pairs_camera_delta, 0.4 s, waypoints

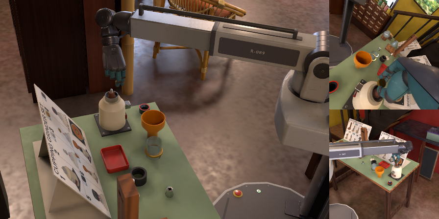R -168 -105 1551, -6 76 64, 32 63 -71, 16, tips 14 29 122, 24 60 122, 6 60 123, -8 29 63, -17 31 56. Camera 1132, 6 -76 -64

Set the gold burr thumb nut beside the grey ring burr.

position x=+73 y=+38 z=+48 rotation rx=-2.3 ry=+27.8 rz=+23.2 grip=-15 thumb thumb_x=+2 thumb_y=+19 thumb_z=-6 index index_x=-2 index_y=-8 index_z=-2 middle middle_x=-1 middle_y=-10 middle_z=-4 ring ring_x=-1 ring_y=+0 ring_z=-1 little little_x=+1 little_y=+0 little_z=+1
